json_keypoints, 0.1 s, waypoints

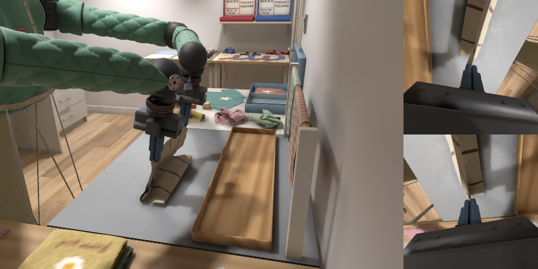R 666 -334 130, -16 2 -99, 98 -14 -16, 2. L 702 -101 141, -16 1 -99, -98 12 16, 2. Base. Camera 875 -1063 494, -11 92 -38, 99 12 -1
{"right": {"points": [685.6, -336.1, 248.2, 655.5, -332.6, 131.6, 677.1, -335.7, 128.0]}, "left": {"points": [721.6, -101.9, 259.2, 691.6, -99.5, 142.5, 713.0, -102.1, 139.0]}, "base": [0.0, 0.0, 0.000]}

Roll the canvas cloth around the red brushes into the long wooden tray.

{"right": {"points": [708.7, -341.3, 235.4, 680.7, -338.2, 118.4, 700.2, -341.0, 115.3]}, "left": {"points": [747.0, -107.9, 246.2, 715.9, -105.0, 129.9, 735.5, -107.3, 126.3]}, "base": [0.4, 0.2, 0.000]}
